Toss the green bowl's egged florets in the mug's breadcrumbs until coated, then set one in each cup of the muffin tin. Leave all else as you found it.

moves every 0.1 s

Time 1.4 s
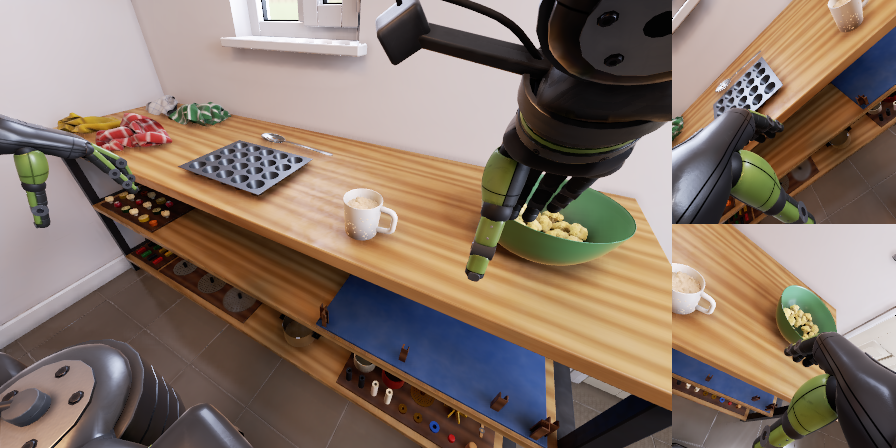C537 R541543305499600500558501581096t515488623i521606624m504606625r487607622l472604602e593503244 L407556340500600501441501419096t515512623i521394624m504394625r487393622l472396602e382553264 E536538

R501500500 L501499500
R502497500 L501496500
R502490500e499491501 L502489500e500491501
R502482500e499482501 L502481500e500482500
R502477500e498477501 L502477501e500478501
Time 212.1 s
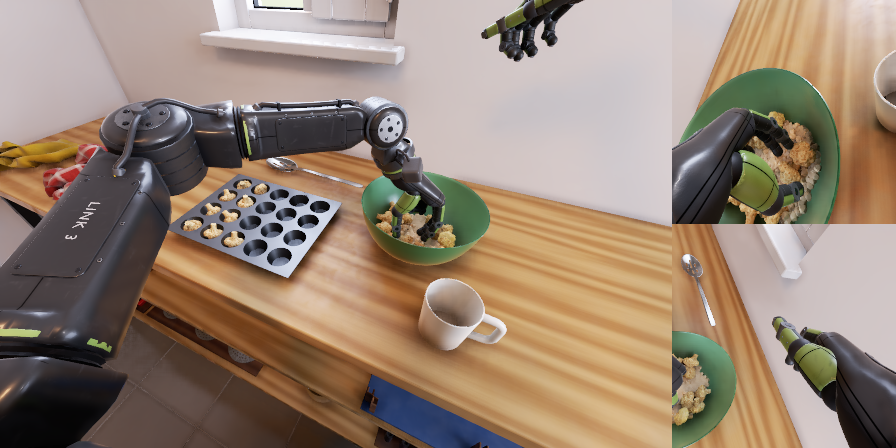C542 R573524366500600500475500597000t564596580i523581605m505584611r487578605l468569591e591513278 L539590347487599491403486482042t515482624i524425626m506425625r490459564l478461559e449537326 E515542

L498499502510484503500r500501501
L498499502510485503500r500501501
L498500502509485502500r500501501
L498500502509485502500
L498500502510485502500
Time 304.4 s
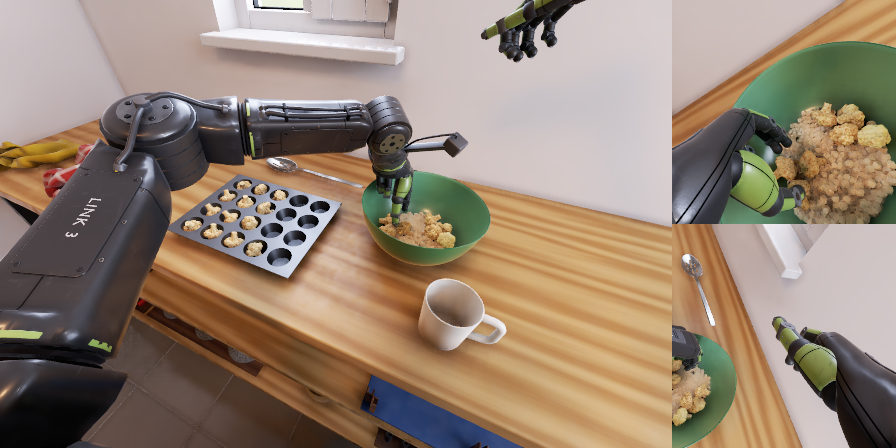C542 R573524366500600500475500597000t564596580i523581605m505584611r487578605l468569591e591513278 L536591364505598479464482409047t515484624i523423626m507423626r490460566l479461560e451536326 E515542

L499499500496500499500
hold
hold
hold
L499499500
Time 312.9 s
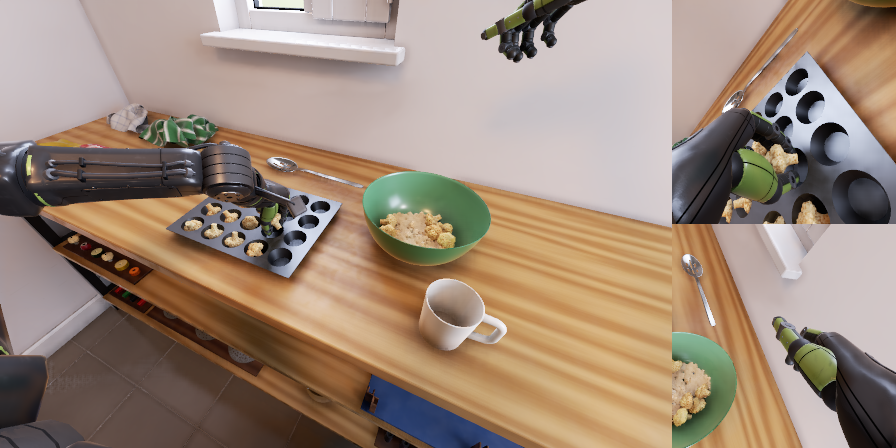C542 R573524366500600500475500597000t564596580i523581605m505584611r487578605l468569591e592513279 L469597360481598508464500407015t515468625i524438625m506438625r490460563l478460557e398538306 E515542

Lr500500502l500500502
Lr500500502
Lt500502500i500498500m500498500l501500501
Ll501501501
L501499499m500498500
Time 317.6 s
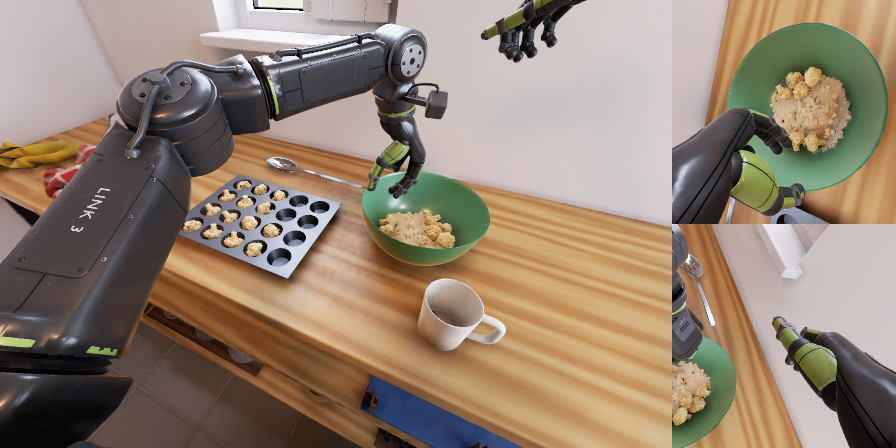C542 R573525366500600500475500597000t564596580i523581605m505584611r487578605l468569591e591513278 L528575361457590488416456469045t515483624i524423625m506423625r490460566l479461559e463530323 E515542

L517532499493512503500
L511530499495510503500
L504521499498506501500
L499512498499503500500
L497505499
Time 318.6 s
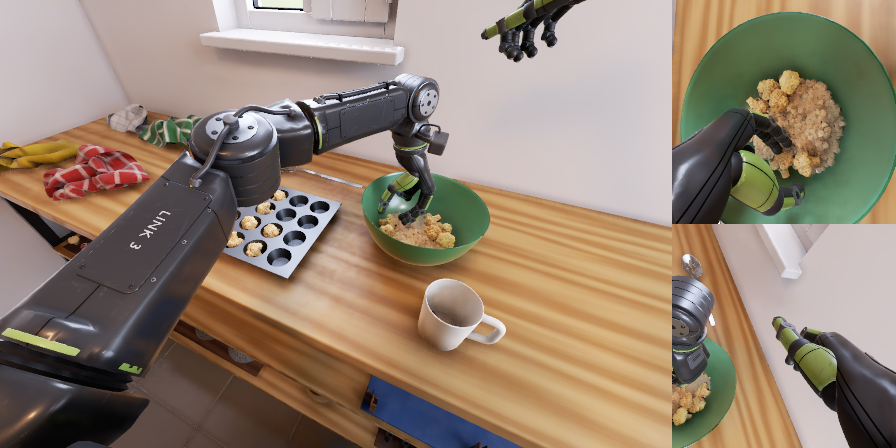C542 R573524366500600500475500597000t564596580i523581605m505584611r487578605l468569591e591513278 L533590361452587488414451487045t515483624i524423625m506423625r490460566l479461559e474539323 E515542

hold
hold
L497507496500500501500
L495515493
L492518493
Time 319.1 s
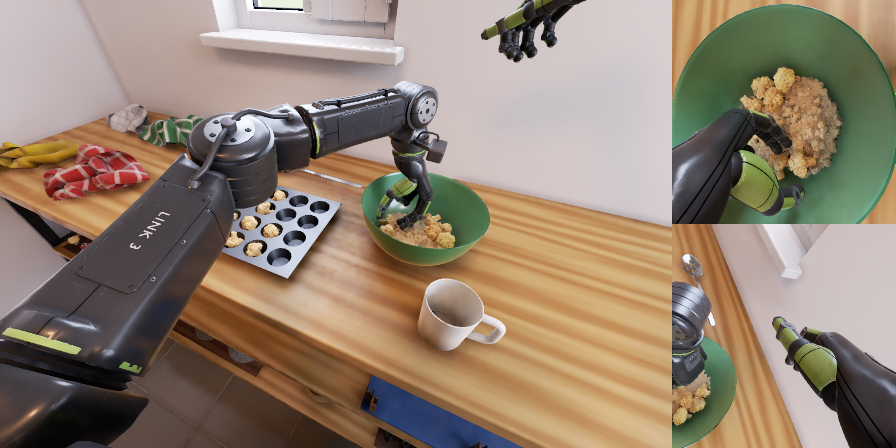C542 R573524366500600500475500597000t564596580i523581605m505584611r487578605l468569591e591513278 L532593359451586488415450487045t515483624i524423625m506423625r490460566l479461559e472540324 E515542

L491515496t500495500i500504500m500505500
L492511498
L495506498500499500500t500495500i500504500m500505500
L497502498t500496500i500504500m500505500
L498501499t500497500i500504500m500505500
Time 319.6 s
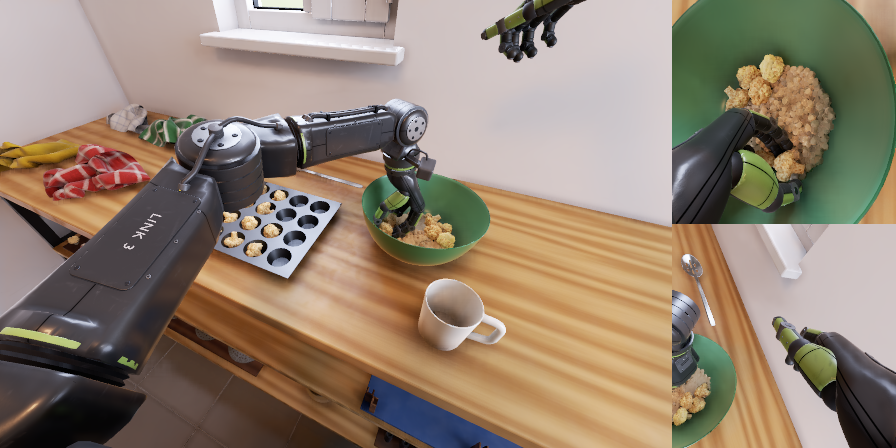C542 R573524366500600500475500597000t564596580i523581605m505584611r487578605l468569591e591513278 L529599358451586487415450486033t515477624i524428625m506429625r490460566l479461559e467542325 E515542

Lt500497500i500504500m500505500
Lt500497500i500504500m500505500
Lt500497500i500504500m500505500
Lt500501500i500504500m500501500
Lt500497500i500501500m500503499
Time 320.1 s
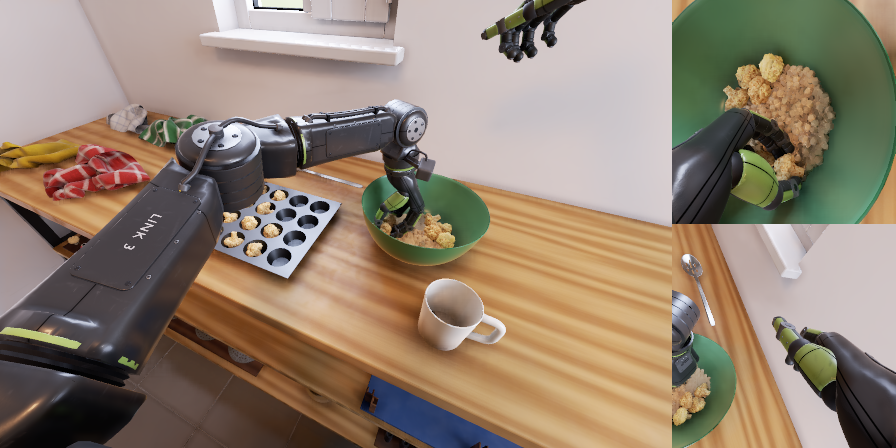C542 R573524366500600500475500597000t564596580i523581605m505584611r487578605l468569591e591513278 L529599358451586487415450486026t515474624i524433625m506434626r490460566l479461559e467543326 E515542

Lt500492498i499503499m500505498r500500498l500500499
Lt500488497i499505498m500507497r500500497l501500497
Lt501488497
Lr500500497
L499498499i499505499r500500497l500500498
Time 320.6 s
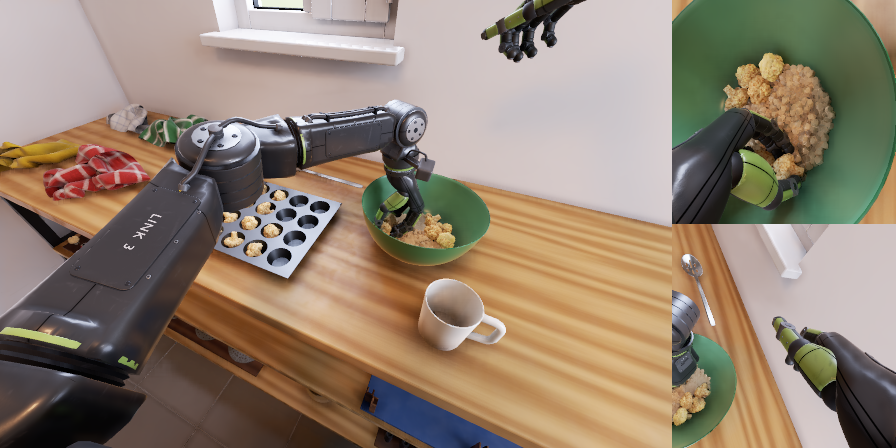C542 R573524366500600500475500597000t564596580i523581605m505584611r487578605l468569591e591513278 L529599358451586487415450486023t516473624i524434625m507435625r490460563l479461557e467543325 E515542

L499496499l500500498
L499492499r500500497l500500498
L499486499r500500497l501499498
L500480499
L500477499r500499497l500499498
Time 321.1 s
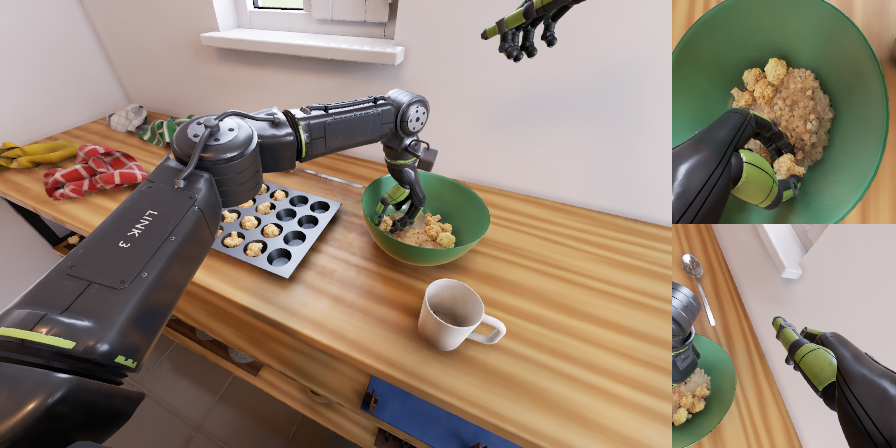C542 R573524366500600500475500597000t564596580i523581605m505584611r487578605l468569591e592513278 L529594358451586487415450486023t516473624i523434625m507435625r490460559l479460553e467540325 E515542

L499477499e503487496
L499485499
Lr499499499l500499499
hold
hold
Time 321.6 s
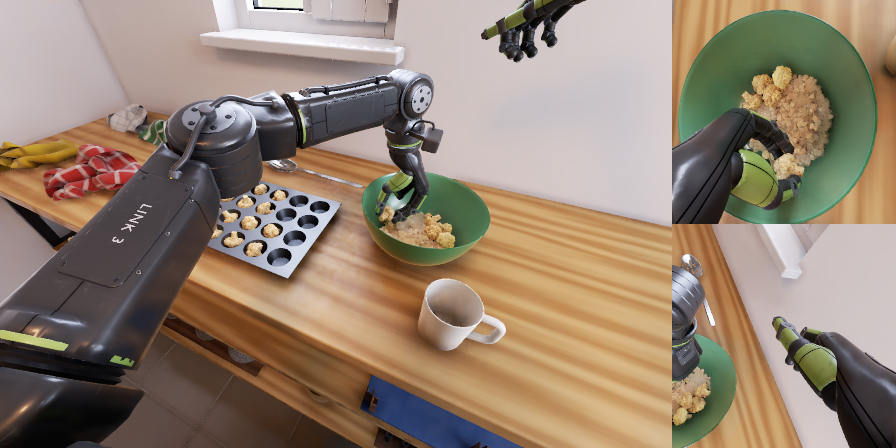C542 R573524366500600500475500597000t564596580i523581605m505584611r487578605l468569591e591513278 L529588358451586487415450486023t516473624i523434625m507435625r490459557l479459552e468536324 E515542

Lr500499499l500499499
hold
hold
hold
hold
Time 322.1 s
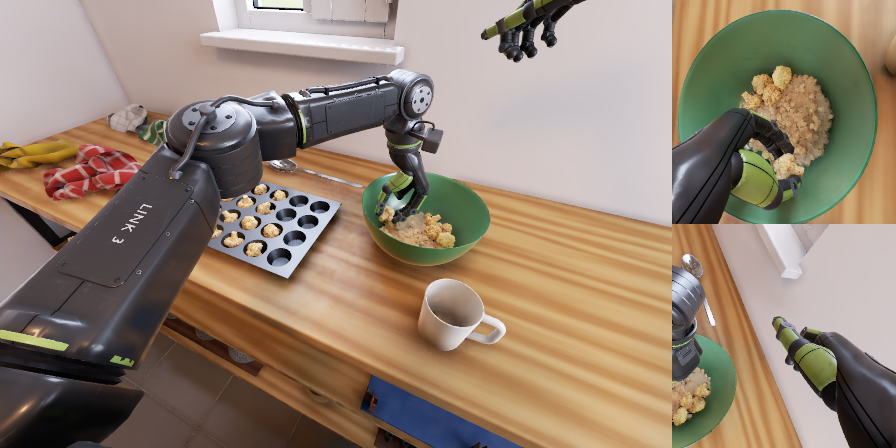C542 R573524366500600500475500597000t564596580i523581605m505584611r487578605l468569591e591513278 L529588358451586487415450486023t516473624i523434625m507435625r490458556l478458551e468536324 E515542

hold
hold
hold
hold
L498493499501500499500
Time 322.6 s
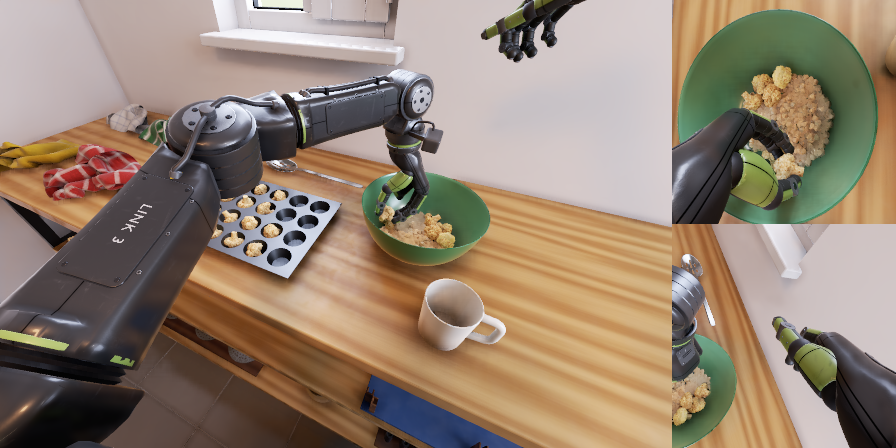C542 R573524366500600500475500597000t564596580i523581605m505584611r487578605l468569591e591513278 L529588358451586487415450486023t516473624i523434625m507435625r490458556l478458551e468536324 E515542

L497486500501499497500
L493476501502497495500
L487468502503495494500
L478465504504493492500
L471470506504492491500
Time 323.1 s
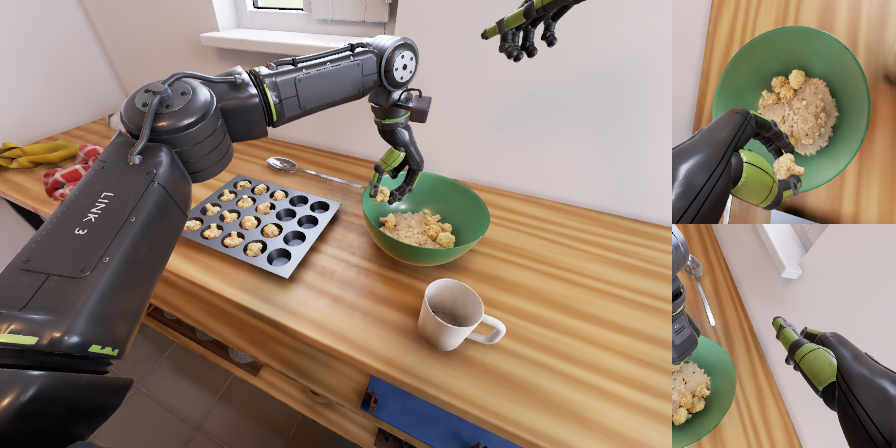C542 R573524366500600500475500597000t564596580i523581605m505584611r487578605l468569591e591513278 L524575360461591489412459478023t516473624i523434625m507435625r490458556l478458551e457530324 E515542

L462480509504492491500e452492498
L456491511504492491500e447499496
L453501512504492491500e445507494
L452509511504492491500e445513491
L453516511504492491500e447518488
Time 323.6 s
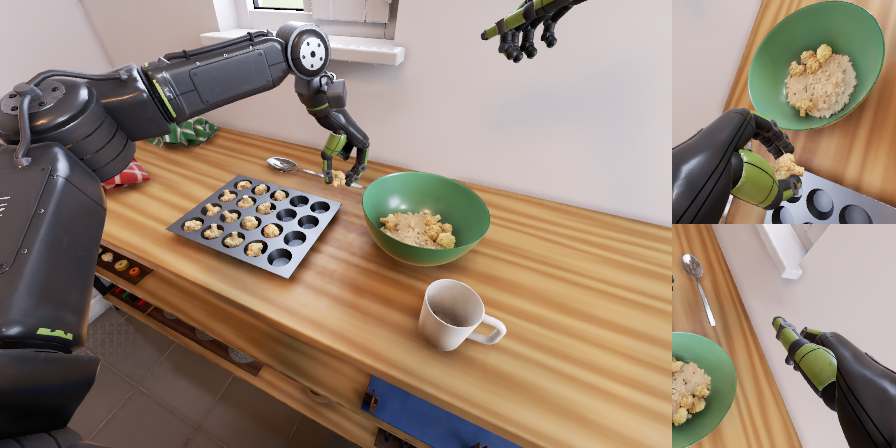C542 R573525366500600500475500597000t564596580i523581605m505584611r487578605l468569591e592513278 L501572366479597492411477461023t516473624i523434625m507435625r490458556l478458551e427531322 E515542

L454520511505492491500e450522485
L455522510505492491500e453523482
L457523510504493491500e459520480
L464522508503494492500
L472521506503495494500
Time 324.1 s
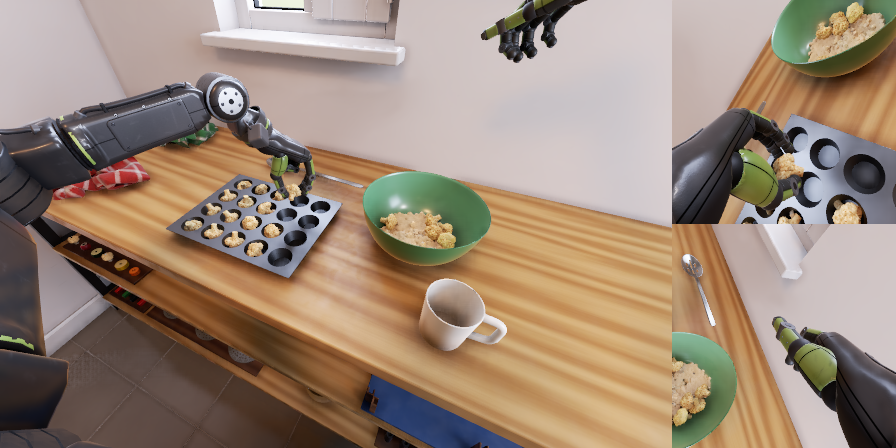C542 R573524366500600500475500597000t564596580i523581605m505584611r487578605l468569591e592513279 L479584373497600498415496447023t516473624i523434625m507435625r490458556l478458551e404542312 E515542

L483515504502497497500
L493510501501499499500
L499505499
hold
hold
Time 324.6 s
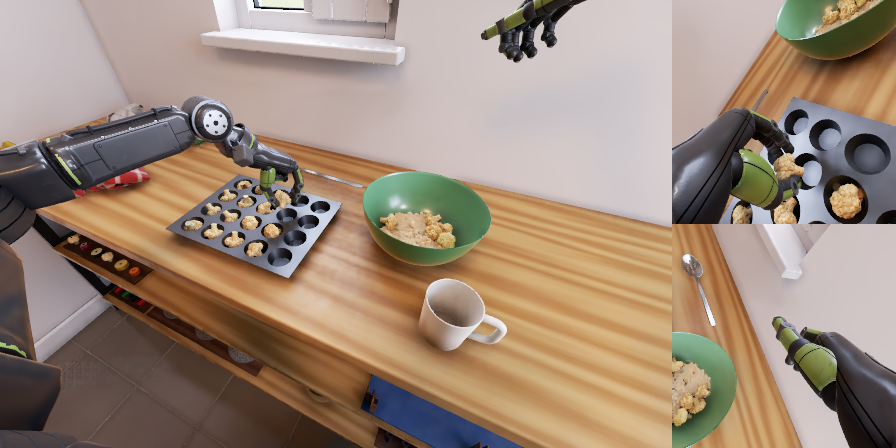C542 R573524366500600500475500597000t564596580i523581605m505584611r487578605l468569591e592513279 L474590374500600500416500445023t516473624i523434625m507435625r490458556l478458551e400546309 E515542

L500498499
hold
L501498499
L502498499
hold
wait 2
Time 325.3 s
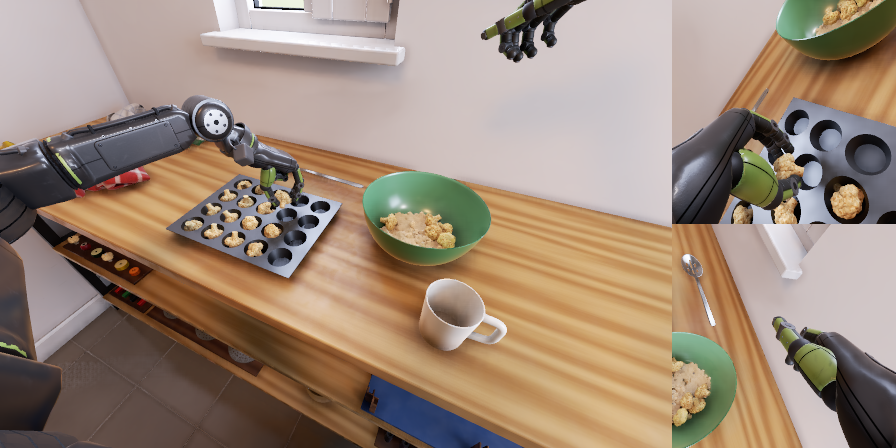C542 R573524366500600500475500597000t564596580i523581605m505584611r487578605l468569591e592513279 L474590375500600500416500445023t516473624i523434625m507435625r490458556l478458551e400546309 E515542

L500507498
L500515498500499500500
L500516498
L501512498t500492498i500504499m499505498r500499500
L501506499t500497500i500501500m500502500
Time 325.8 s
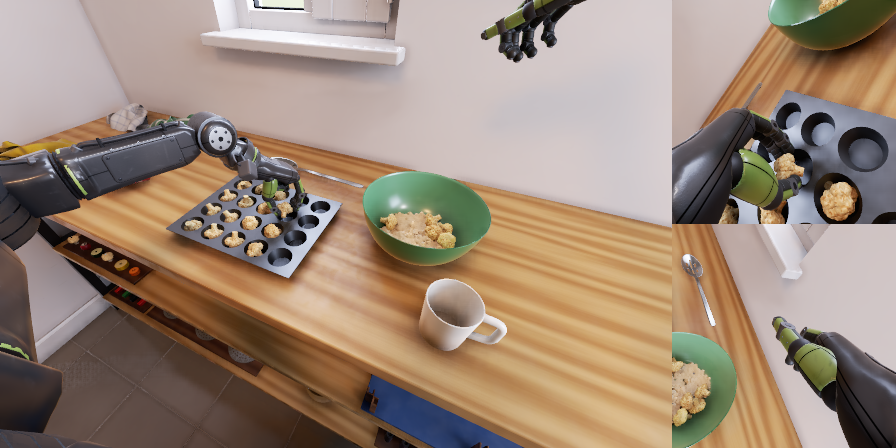C542 R573524366500600500475500597000t564596580i523581605m505584611r487578605l468569591e592513279 L474597374500600500417500444023t516473624i524434625m506435625r490457556l478458551e399548309 E515542

L500502499t500501500i500499500m500499500r500501500
Lt500503500i500497500m501497500r500501500
L501497499t500505500i500495500m500495500
L501495499t500507500i500493500m500491500r500501504l500502503
L501493499t500505500i500496500m500494500l500501503
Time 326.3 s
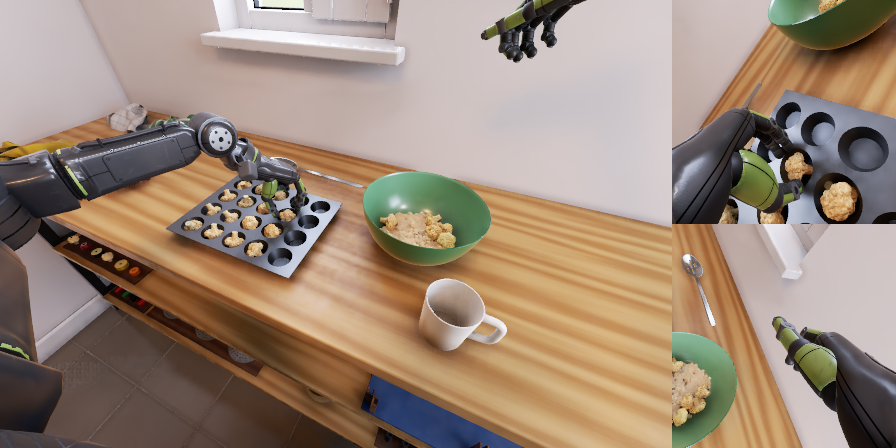C542 R573524366500600500475500597000t564596580i523581605m505584611r487578605l468569591e592513279 L474597374500600500417500444034t515478624i524428625m507430626r490459557l478458551e399548309 E515542

L502491499t500502500m500496500r500501507l501502506
L505488498501499500500t500504500i500497500m500496500l500501503
L513482496502497500500r500500504
L522475494503494500500r500500502l500500502
L533472492504491500500r500500502e514481508
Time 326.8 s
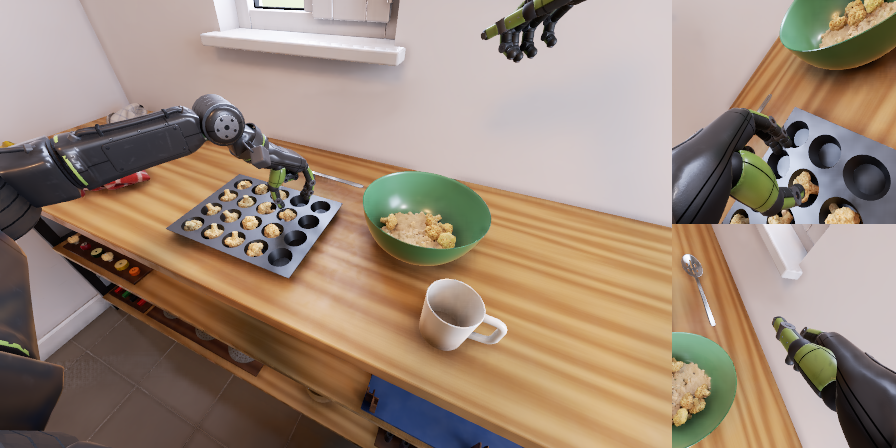C542 R573524366500600500475500597000t564596580i523581605m505584611r487578605l468569591e592513279 L481587373500600503421502439045t515483624i524424625m507423626r490460564l478460557e401545310 E515542

L542473490505488500500r500500502
L545474490505487500500l500500502
L546474489506487499500
L546477489506487499500
L546482490505487500500l501501501e541478514
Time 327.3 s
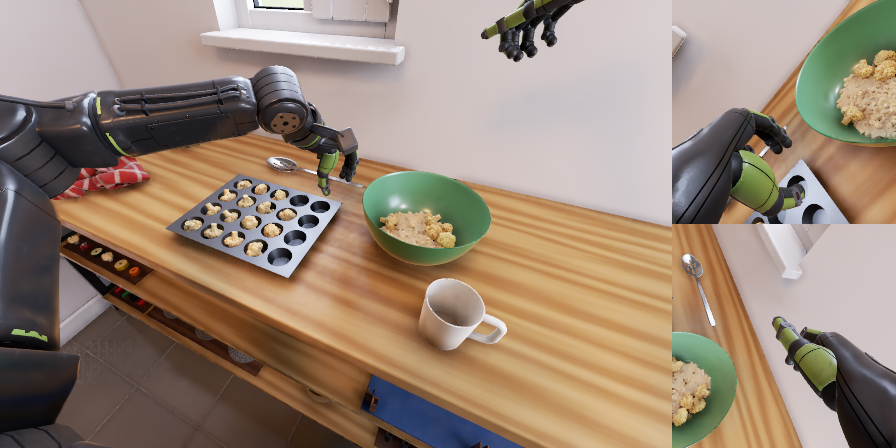C542 R573524366500600500475500597000t564596580i523581605m505584611r487578605l468569591e592513279 L506574368499599513438510422045t515484624i524424625m507423626r490460566l478460559e416534317 E515542

L547490490505487500500e545481513
L545500490506487499500e546488512
L540513490506487499500
L532524492505488500500
L524531495505490500500
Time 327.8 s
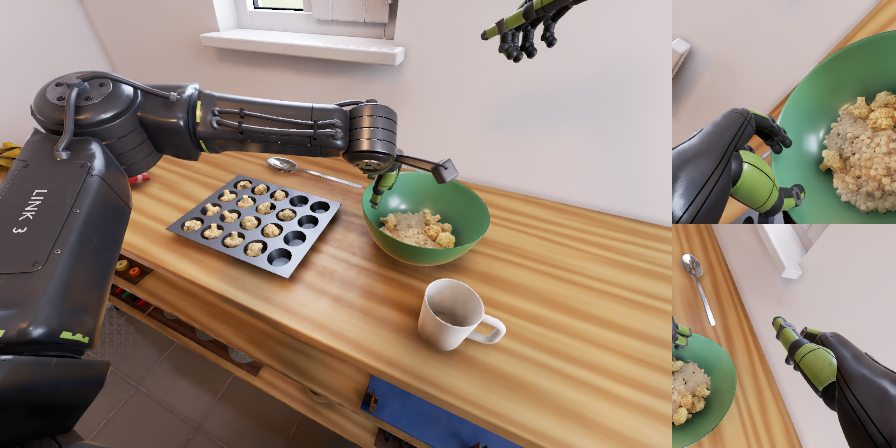C542 R573525366500600500475500597000t564596580i523581605m505584611r487578605l468569591e591513279 L525579364495598522456517412045t515484624i524424625m507423626r490460566l479461560e440529324 E515542

L516532497504492499500
L508524499502495499500
L503514499501497500500e509506502
L500506499e504500500
hold
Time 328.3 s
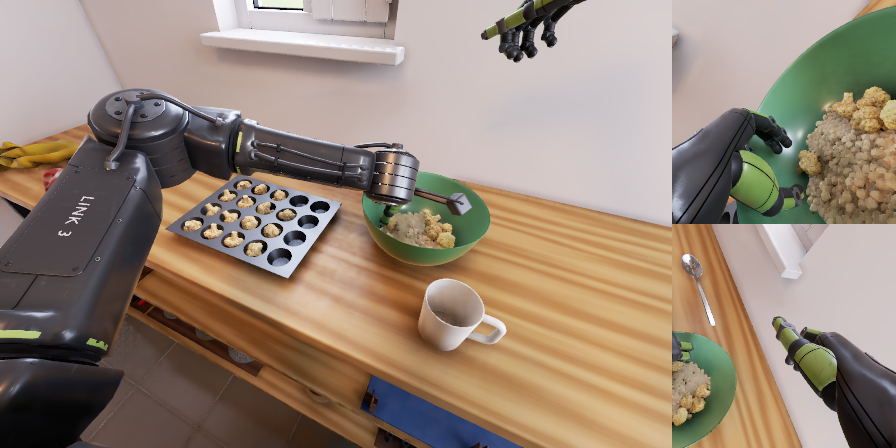C542 R573524366500600500475500597000t564596580i523581605m505584611r487578605l468569591e592513278 L530590364494597525465521409045t515484624i524424625m507423626r490460566l479461560e449534326 E515542

hold
hold
hold
hold
hold
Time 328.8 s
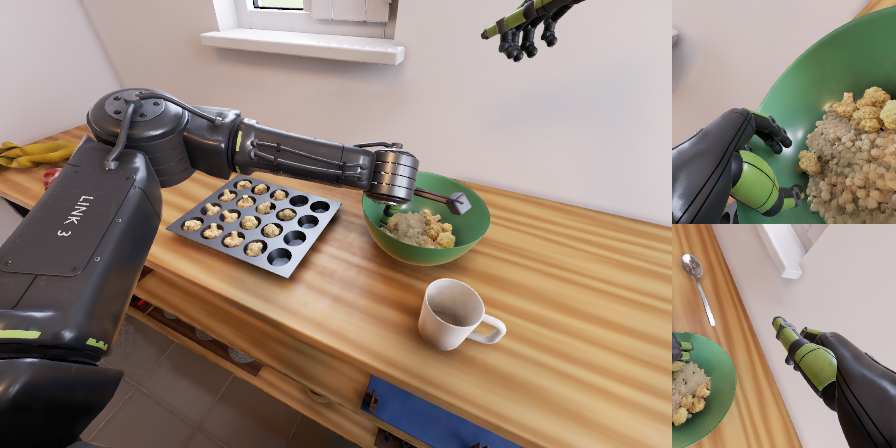C542 R573524366500600500475500597000t564596580i523581605m505584611r487578605l468569591e591513279 L530590364494597525465521409045t515484624i524424625m507423626r490460566l479461560e448534326 E515542

L499499500
hold
hold
hold
hold
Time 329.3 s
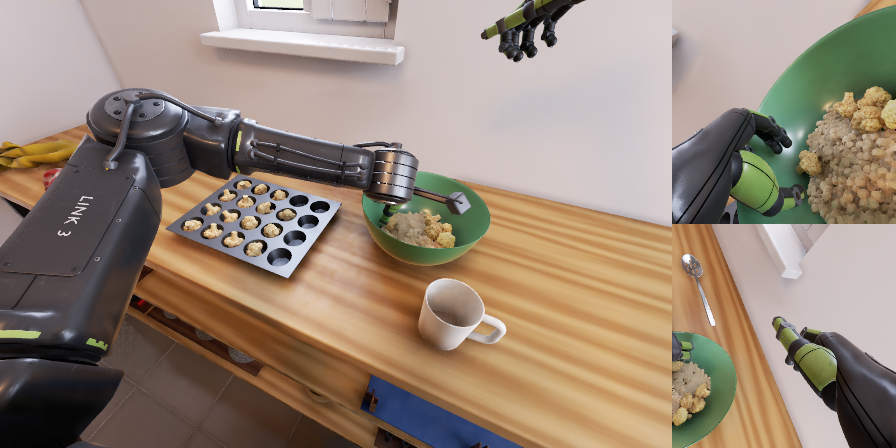C542 R573524366500600500475500597000t564596580i523581605m505584611r487578605l468569591e591513279 L530590364494597525465521409045t515484624i524424625m507423626r490460566l479461560e448534326 E515542

hold
L505509500500501500500
L509519502
L506521504
L501518504t500495500i500504500m500505500
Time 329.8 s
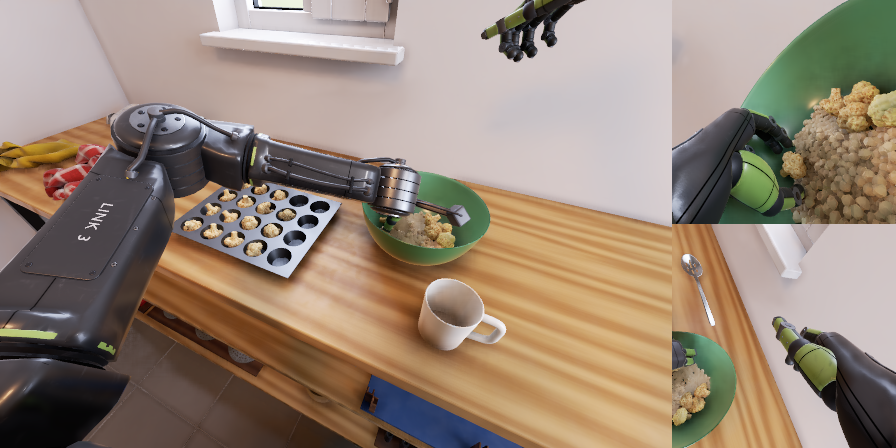C542 R573524366500600500475500597000t564596580i523581605m505584611r487578605l468569591e591513279 L533598366493597525464521409045t515483624i524424625m507423626r490460566l479461560e451538327 E515542

L499512502
L499506500i500504500m500505500
L499502500t500496500i500504500m500506500
L499502500t499497500i500504500m500506500
L499501500t499497500i500504500m500506499
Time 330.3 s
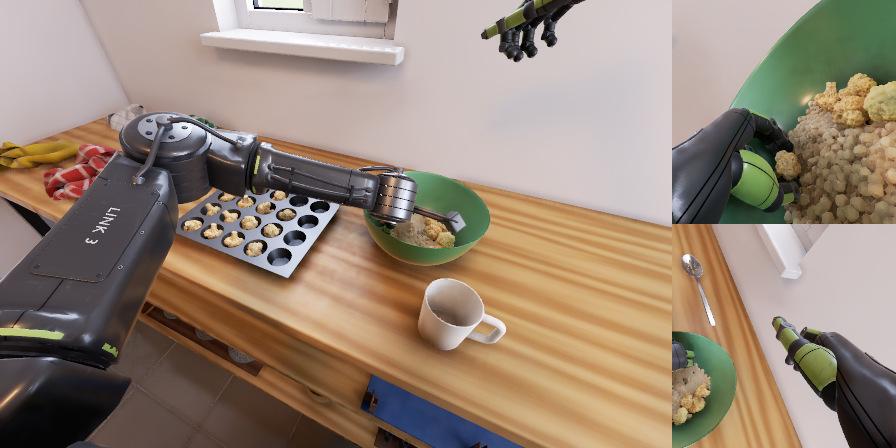C542 R573524366500600500475500597000t564596580i523581605m505584611r487578605l468569591e591513279 L533600366494597525464521409031t516477624i524430625m507431626r490460566l479461560e452541327 E515542

Lt499502500i500504500m500500499
Lt500499500i500501500m500503499
Lt500494499i500502500m499505499r500500499l500500498
Lt500489498i499504499m499507498r500500497
L498500499t500488498i499505499l501500497
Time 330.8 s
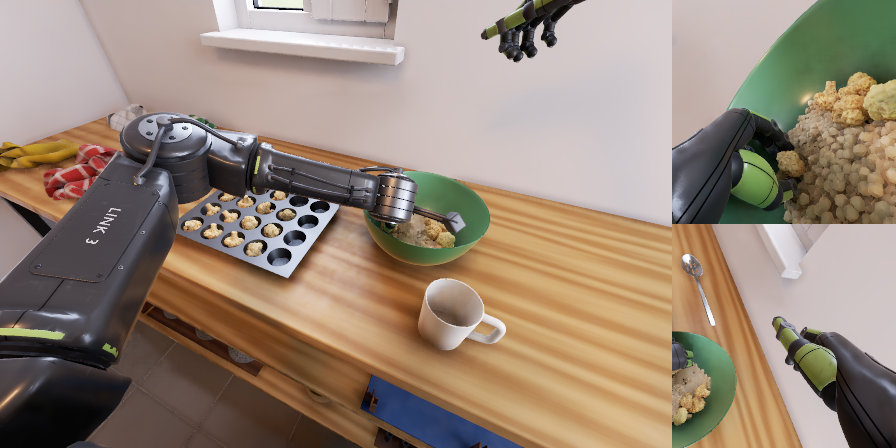C542 R573524366500600500475500597000t564596580i523581605m505584611r487578605l468569591e591513279 L533601366494597525464521409022t516471623i523433625m506436624r490460564l479461558e452541327 E515542

Lt500491498i499505499m500505499r500500497l501499497
Lr500500497
Lt500499500i500502500m500502501l500500498
Lt500499500i500502500r500500497l500500498
L500495499t500498500i500503500m500502500l500500498
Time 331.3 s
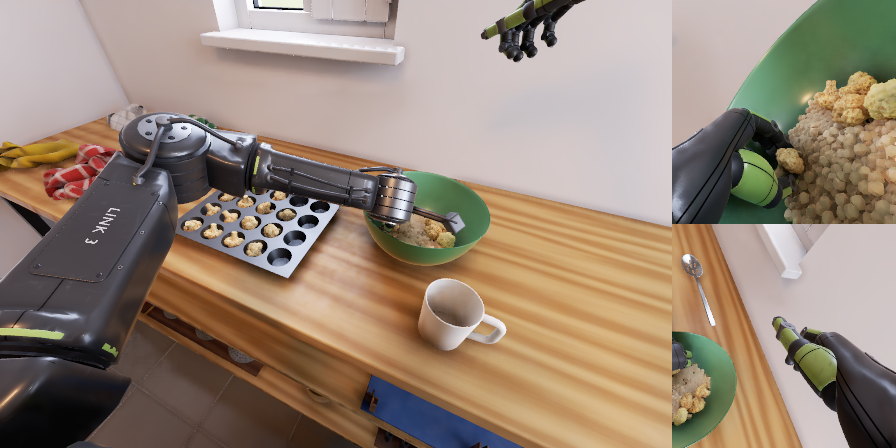C542 R573524366500600500475500597000t564596580i523581605m505584611r487578605l468569591e591513279 L533601366494597525464521409016t515468623i523435625m506439625r491460560l479461555e451541327 E515542

L500492500i500504499r500500497l500499498
L499486499t500496499m500503499r500499498l500499498e499489498
L499480499i500504499
L500476499r499499499l500499499
L500477499r499499499l500499499
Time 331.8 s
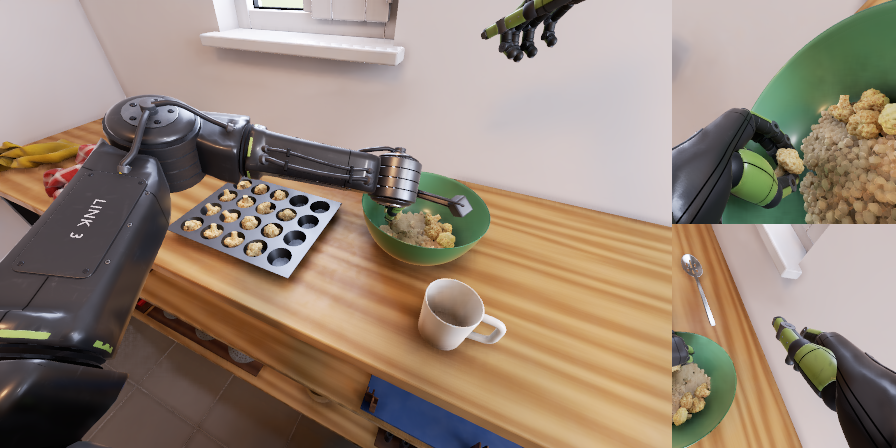C542 R573524366500600500475500597000t564596580i523581605m505584611r487578605l468569591e591513279 L533591366494597525464521409014t515468623i524436625m506441624r490459558l479459552e451536326 E515542

L499485499
L499495499r500499499
Lr500499499
hold
hold
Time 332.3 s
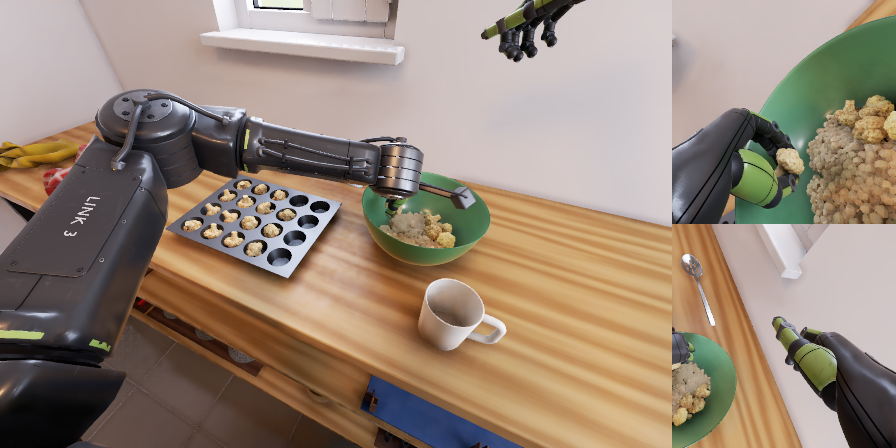C542 R573524366500600500475500597000t564596580i523581605m505584611r487578605l468569591e591513279 L533589366494597525464521409014t515468623i524436625m506441624r490458556l478458551e450534326 E515542

hold
hold
hold
hold
hold
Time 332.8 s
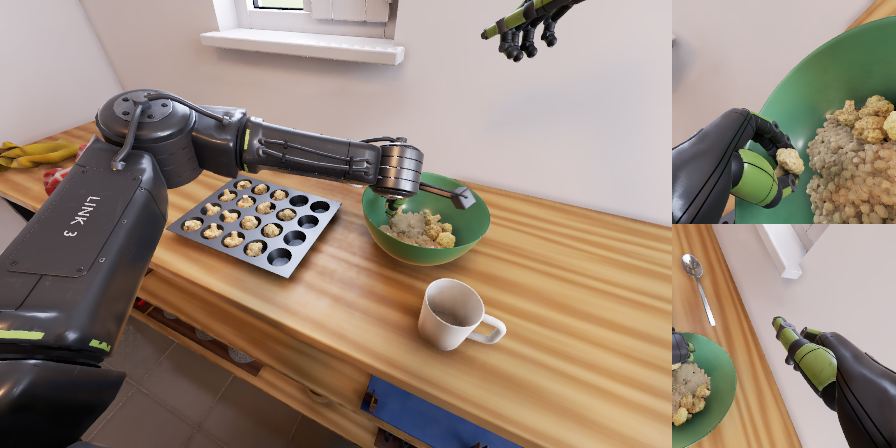C542 R573524366500600500475500597000t564596580i523581605m505584611r487578605l468569591e591513279 L533589366494597525464521409014t515468623i524436625m506441624r490458556l478458551e450534326 E515542

hold
hold
L498493500
L497486502500500499500
L493475503498500499500
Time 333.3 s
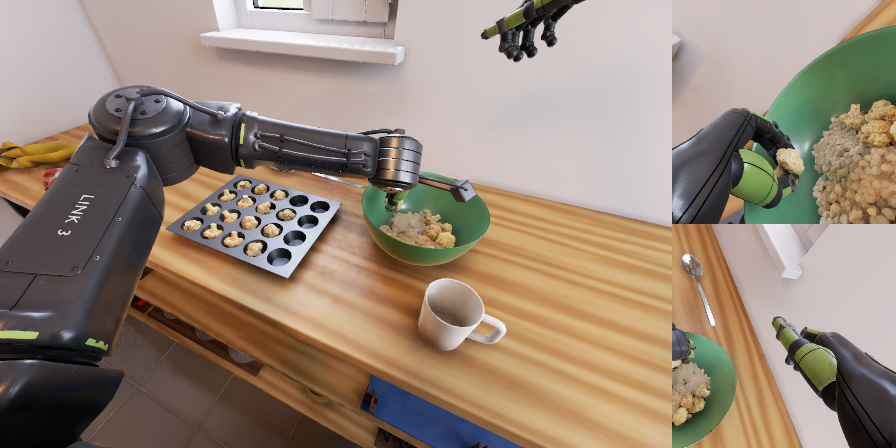C542 R573524366500600500475500597000t564596580i523581605m505584611r487578605l468569591e591513278 L532585367494597524464521409014t515468623i524436625m506441624r490458556l478458551e449533326 E515542

L487467505497500499500
L480464508496500499500e480485494
L474467510495500499500e476488494
L467476513495500498500e471494494
L460488515495500499500
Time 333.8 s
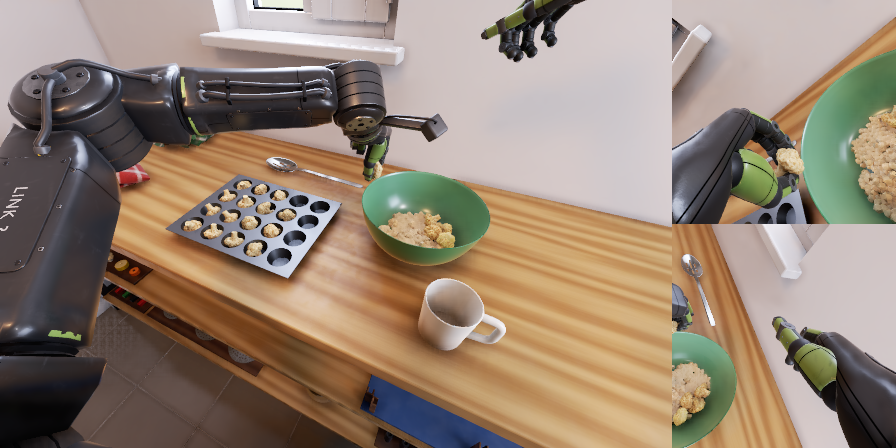C542 R573524366500600500475500597000t564596580i523581605m505584611r487578605l468569591e591513279 L518570372497599516464514408014t515468623i524436625m506441624r490458556l478458551e438527323 E515542

L457499516495501499500
L456507517495501499500
L457515517495500499500t501496500
L459520516495500499500e473514494
L459523515495500499500i499504499e475514493
